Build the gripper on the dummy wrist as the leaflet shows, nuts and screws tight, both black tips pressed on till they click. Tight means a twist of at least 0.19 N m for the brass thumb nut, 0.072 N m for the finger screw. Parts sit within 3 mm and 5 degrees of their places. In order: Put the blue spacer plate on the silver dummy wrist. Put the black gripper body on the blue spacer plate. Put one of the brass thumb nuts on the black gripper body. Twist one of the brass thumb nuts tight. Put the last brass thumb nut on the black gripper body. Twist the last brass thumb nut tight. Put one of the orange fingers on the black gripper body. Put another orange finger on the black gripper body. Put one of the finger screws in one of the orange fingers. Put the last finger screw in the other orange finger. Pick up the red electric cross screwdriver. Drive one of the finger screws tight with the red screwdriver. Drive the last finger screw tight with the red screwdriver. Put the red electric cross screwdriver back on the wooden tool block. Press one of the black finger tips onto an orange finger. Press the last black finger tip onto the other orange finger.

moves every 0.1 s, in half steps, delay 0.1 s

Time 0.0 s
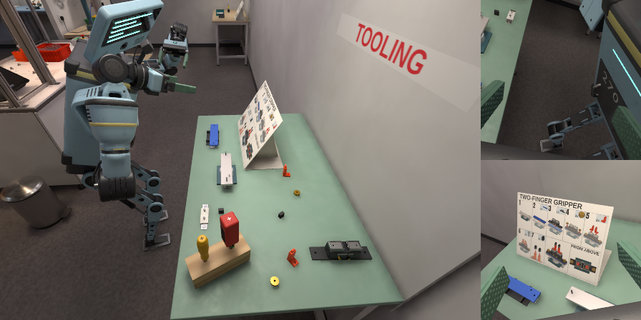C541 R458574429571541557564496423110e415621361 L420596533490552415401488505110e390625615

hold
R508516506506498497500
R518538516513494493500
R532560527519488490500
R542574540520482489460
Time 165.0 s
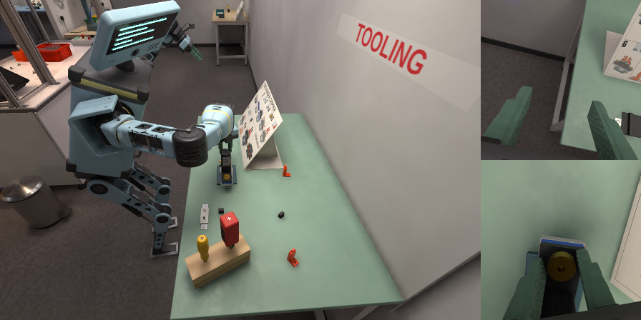C541 R488668454500600501592500540032e468602381 L449604584564577505509500400058e364604622

hold
hold
hold
R499500499500514500493
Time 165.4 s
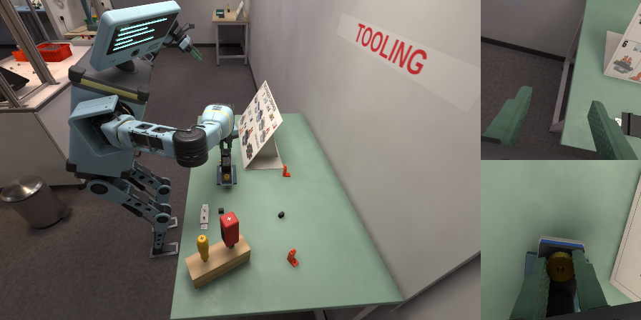C541 R488668454500600501592500540024e468602381 L449604584564577505509500400058e364604622

R499500499500538500500
R499500499500562500500
R499500499500582500500
R499500499500594500500e500496500
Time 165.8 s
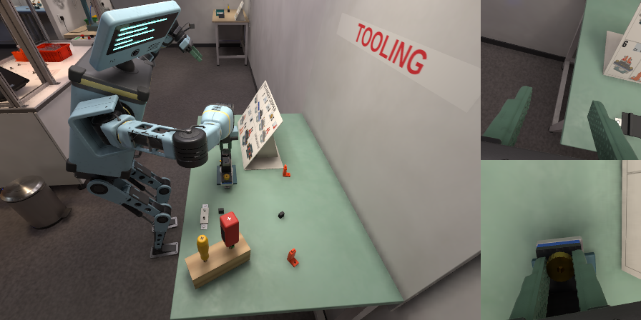C541 R488668454500600501600500498024e468602380 L449604584564577505509500400058e364604622

R500500500499598501500
R500500500499598501500
R500500500500598500500e499492499
R501500499500598500500
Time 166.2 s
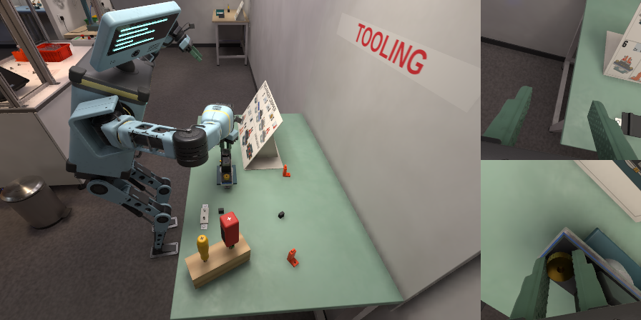C541 R488668454500600501572500431024e468601381 L449603584564577505509500400058e364604622

R501500499500596500500
R501500499500596500500
R501500499500598500500e500496500
R501500499500598500500
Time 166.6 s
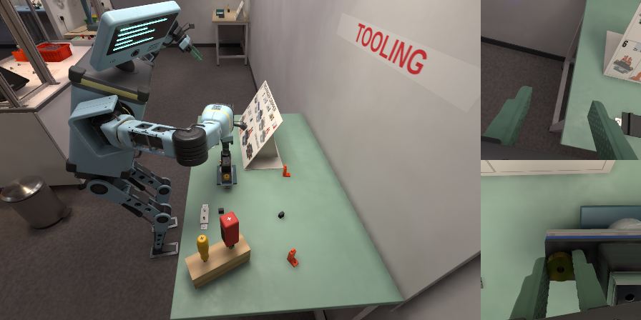C541 R488668454500600501516501401024e468601381 L449604584564577505509500400058e364604622

R501500499500598500500
R501500496500598500500e499496499
R501500496500598500500
R500500500500484500500
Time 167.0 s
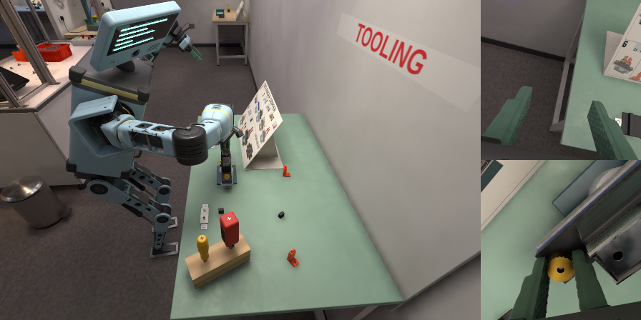C541 R488668454500600501446501416025e468601381 L449604584564577505509500400058e364605622

hold
hold
hold
hold
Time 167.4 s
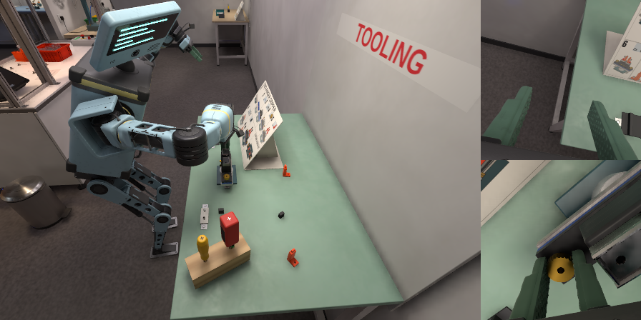C541 R488668454500600501460501408024e468601381 L449604584564577505509500400058e364604622

R499500499500510500504
R499500499500522500500
R500500500500528500500
R500500500500528500500
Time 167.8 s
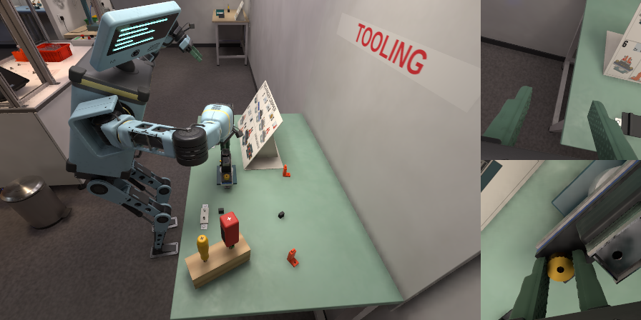C541 R488668454500600501449501414025e468601381 L449604584564577505509500400058e364605622

R500500500500522500500
R500500500500514500500
R500500500500510500500
R500500500500510500500
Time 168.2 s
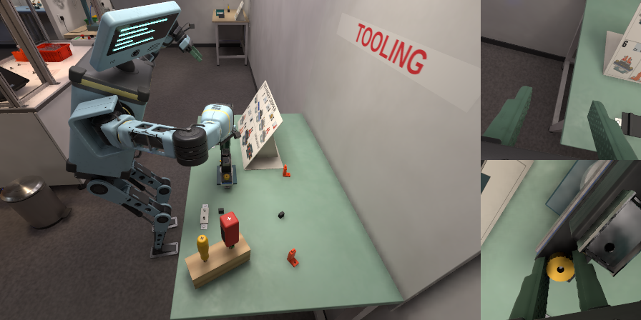C541 R488668454500600501439501420025e468601381 L449604584564577505509500400058e364604622

R501500499500510500500
R500500497500510500500
R499500499500518500500
R499500499500524500500e499490499
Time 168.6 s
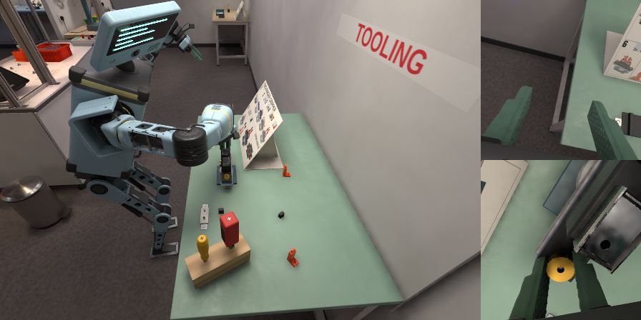C541 R488668454500600501433501426025e468601381 L449604584564577505509500400058e364605622

R500500500500528500500
R499500499500528500500
R499500499500526500500
R499500499501526501500
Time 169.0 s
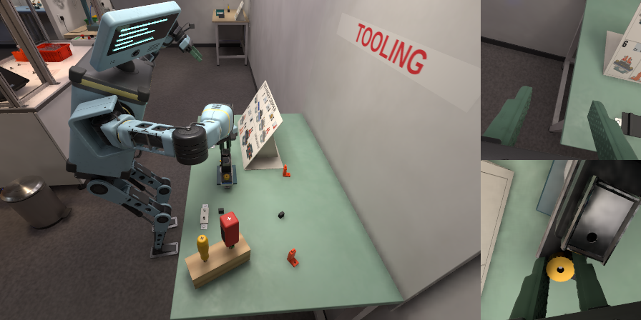C541 R488668454501600501420501440024e468600381 L449604584564577505509500400058e364605622

R499500499500522503500
R499500499499516501500
R499500499500512500500
R499500499500510500500
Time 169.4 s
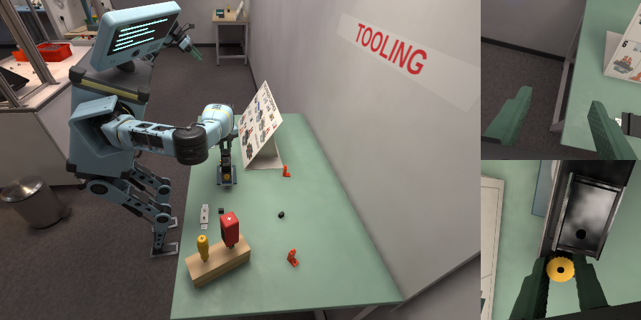C541 R488668454500600501412501452025e468600381 L449604584564577505509500400058e364605622

R499500499500510500500
R499500499500510500500
hold
hold
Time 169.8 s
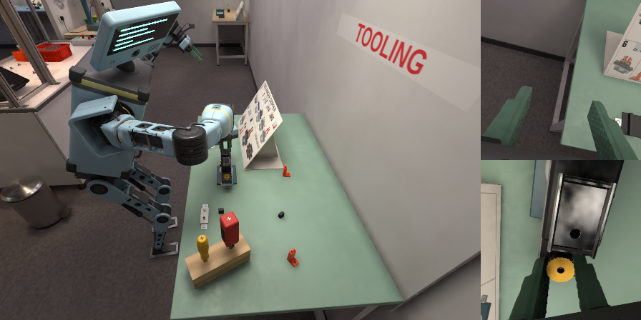C541 R488668454500600501409501458025e468600381 L449604584564577505509500400058e364605622

R499500499500500500510
R499500499500500500508
hold
hold
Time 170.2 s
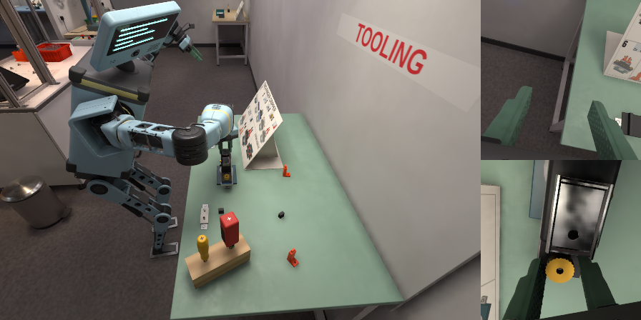C541 R488668454500600501409501458033e468600381 L449604584564577505509500400058e364605622

R501496501
R501470501
R501440499
R504422490496500499500
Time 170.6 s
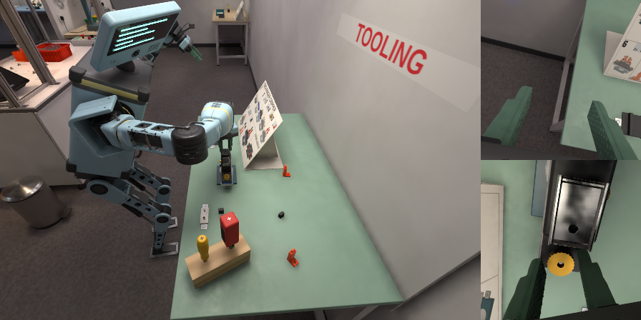C541 R488661454501600501409501458033e467598380 L449604584564577505509500400058e364605622

R512420475492498497500
R527434444486496494500e481462480
R538458413480496491509
R544478399478496491500
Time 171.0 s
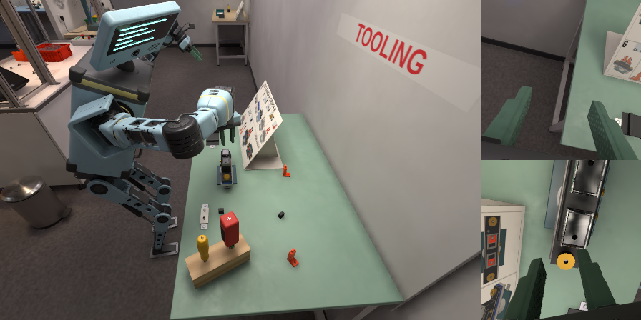C541 R492648445504600493410501456033e465592378 L449604584564577505509500400058e364604622

R547492393478494491500
R546502392480494491500
R544506393482496490500e470506457
R544510393482496490500e470506460
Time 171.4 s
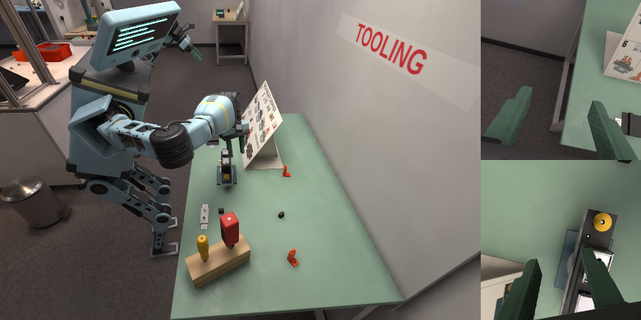C541 R502646422511597479412500453042e459592369 L449604584564577505509500400058e364604622

R544510396483496491500e472514463
R544512396483496491500e474514467
R544516396483494491500e472512468
R546516398485494490500
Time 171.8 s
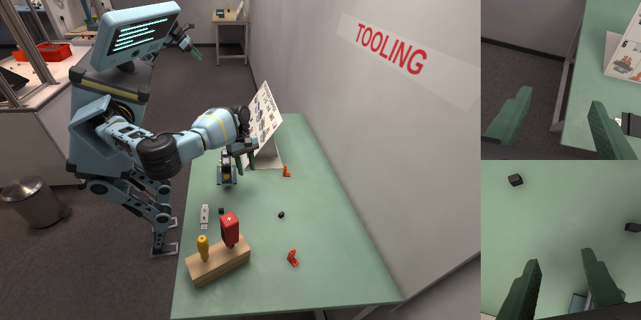C541 R512649399519593467413500450042e452594360 L449604584564577505509500400058e364605622

R546514398485496490500
R546516398485496490500
R546518398485496490500
R547516399485496490500e488510487
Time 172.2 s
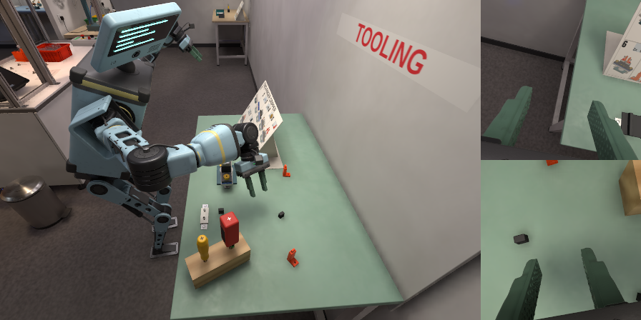C541 R522653376526587458415500447042e447598354 L449603584564577505509500400058e365605622

R549516400486496491500e493506490
R549516400486496491500
R549518400486496491500
R548514406487496490500
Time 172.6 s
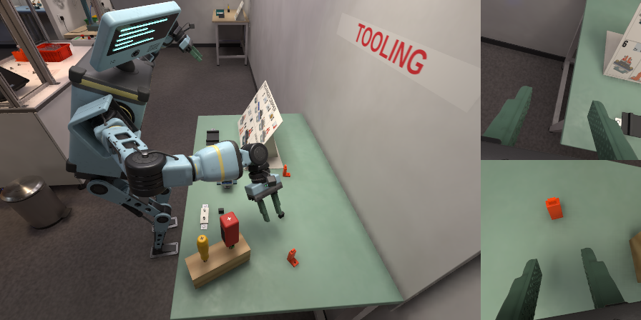C541 R532656354532580450417499445042e445600352 L449604584564577505509500400058e364605622

R547514416487496490500
R539510434490496493500
R528506454494496494500
R515502478
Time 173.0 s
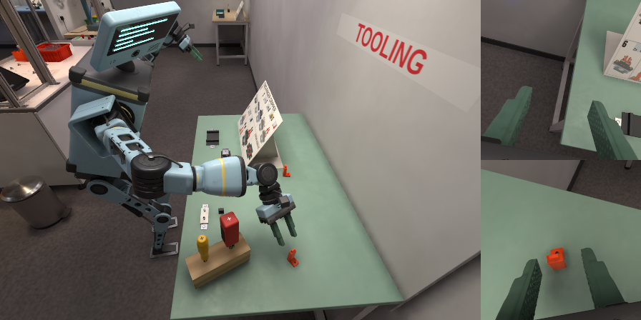C541 R541659336538574445418499443042e447603353 L449604584564577505509500400058e364605622

R506500494
R501500501499500499500
hold
hold
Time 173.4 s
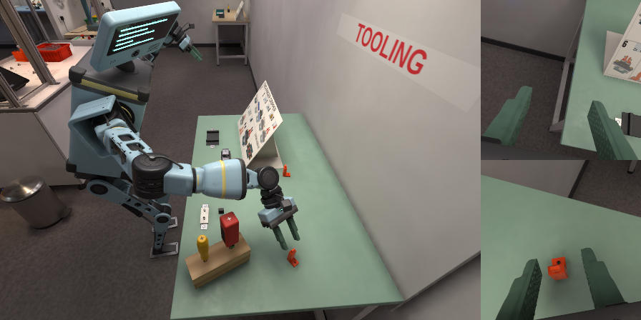C541 R543659335539573444418500442042e447604353 L449604584564577505509500400058e364605622

R513518499e515500513
R526536498e526506525
R524544499501498499500e526512522
R516544499
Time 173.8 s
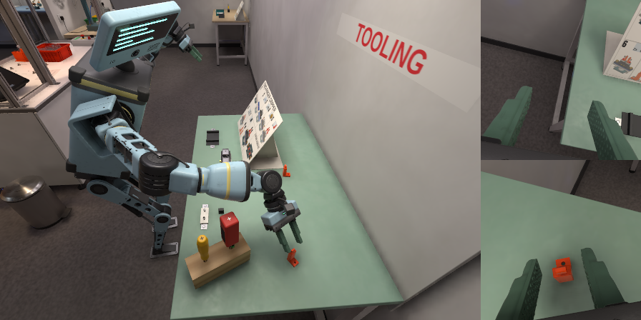C541 R546664334539573444418500442042e450605356 L449604584564577505509500400058e364605622

R506542500
R501540501
R500538500
R500536500
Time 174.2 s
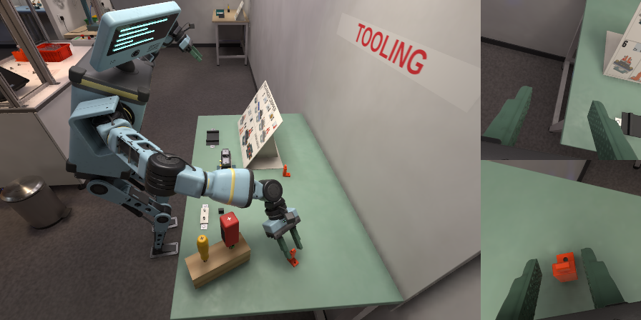C541 R547674334540573445419500442042e453609359 L449604584564577505509500400058e364605622

R500522500
hold
hold
R500500500501500501460
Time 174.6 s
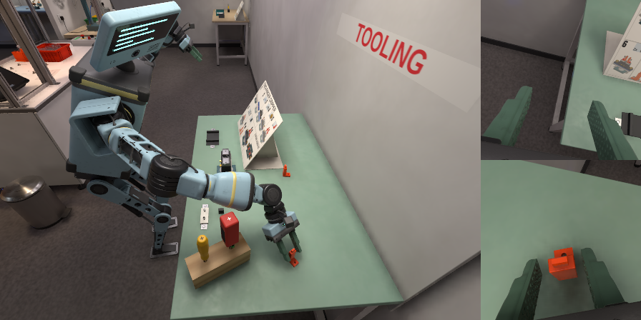C541 R547677334540573445419500442042e454610360 L449604584564577505509500400058e364605622

R500500500501500501460
R500500500500500500467
hold
hold
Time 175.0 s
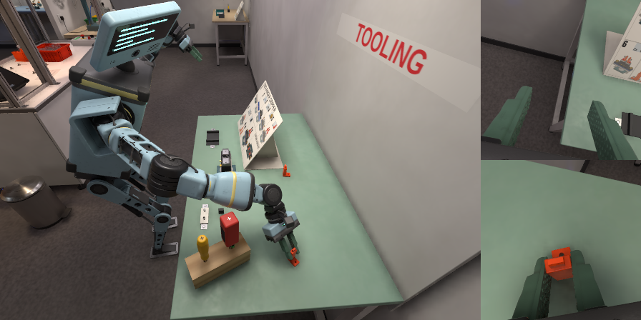C541 R547677334540573445419500442021e454610360 L449604584564577505509500400058e364605622

hold
R500476500
R499454504500498500500
R497448517500488500500
R494454531499478501500
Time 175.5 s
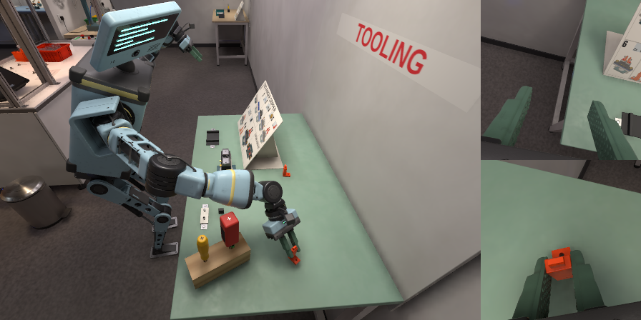C541 R547672334540573445419501441021e453608358 L449604584564577505509500400058e364605622

R489460541500472500500
R488466548500466500500
R489470552500464500500
R489472555500464500500
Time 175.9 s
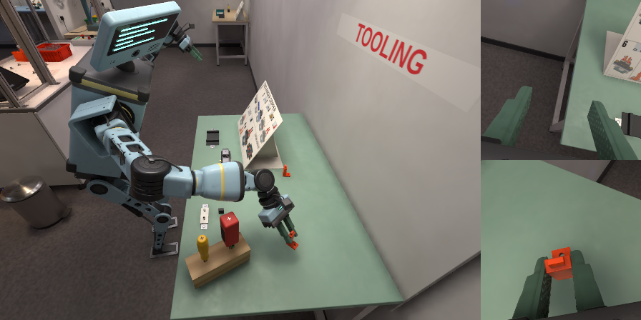C541 R545663343551573454433500426021e445605351 L449604584564577505509500400058e364605622

R486474555501464501500
R485474556501464501500e472492480
R483478561500466500500
R483478561500466500500
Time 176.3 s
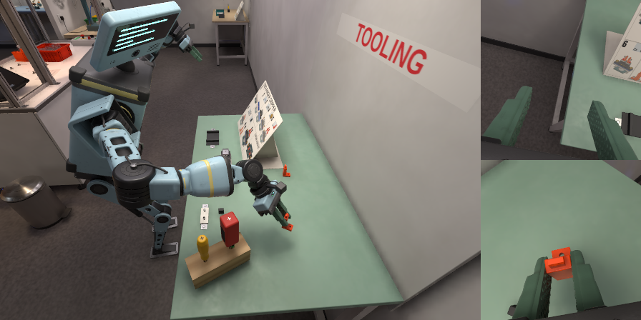C541 R542657355561573470456500410021e438604346 L449604584564577505509500400058e364605622

R483480561501464501500
R482482562501464501500
R480484563500464500500
R480484563500464500500
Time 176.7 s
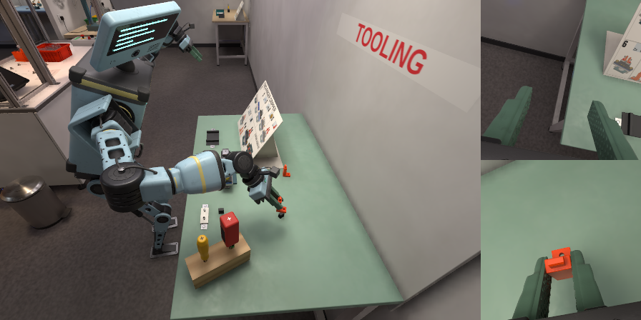C541 R538652371567573489485500401021e432605343 L449604584564577505509500400058e364605622

R482484565501464501500
R480484563501464501500
R480486563500464500500
R480486563500464500500
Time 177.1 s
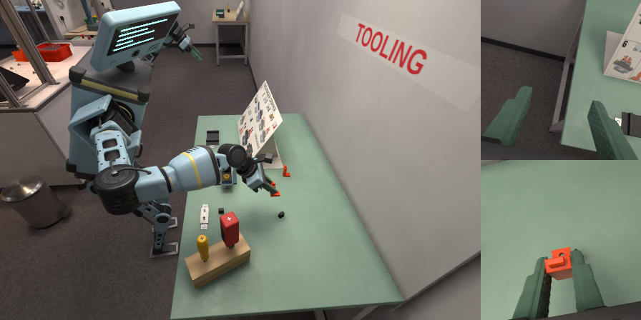C541 R534649383567574506509500400021e431605342 L449604584564577505509500400058e364605622

R478486563501464501500
R479486562501464501500e503492500
R479486562500464500500e507490502
R479488562500464500500e508492503
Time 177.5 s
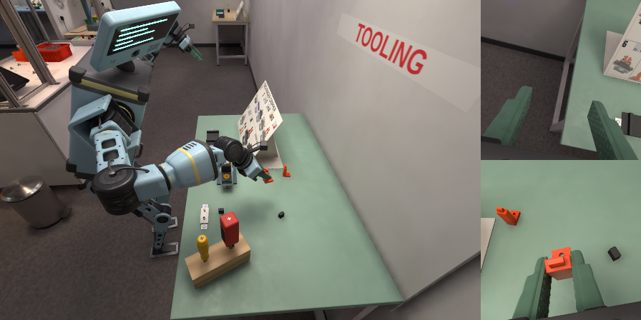C541 R529646397563574524536500407021e430604342 L449604584564577505509500400058e364604622

R478490558501466501500e508494506
R478486558501466501500e511494506
R479488556500464500500e514492509
R479488553500464500500e515490510 Le506506503
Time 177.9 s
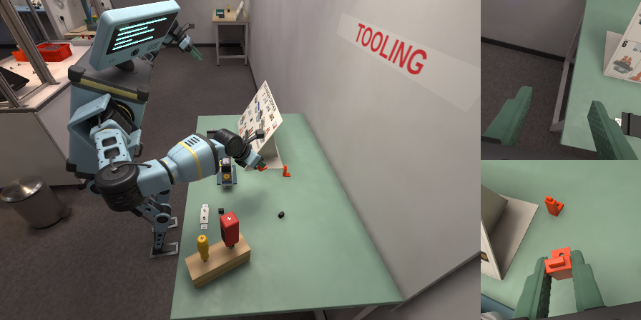C541 R524643410555574540559500419021e432603343 L449604584564577505509500400058e364604622

R481486549501466501500
R481488543501468501500 L500500500
R485490534501476499500
R490496524500482500500
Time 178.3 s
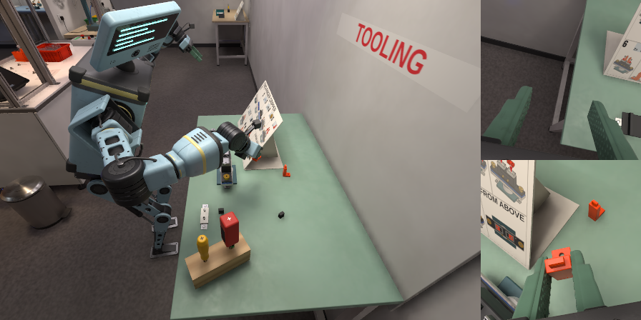C541 R520640421542573553578500437021e436601345 L449604584564577505509500400058e364605622

R494496514
hold
hold
hold
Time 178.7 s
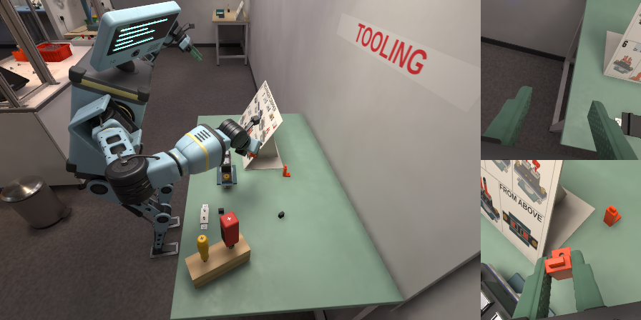C541 R518639424538573556583500444021e437600346 L449604584564577505509500400058e364605622

B504498495
B514494481
B527488463
B537483451
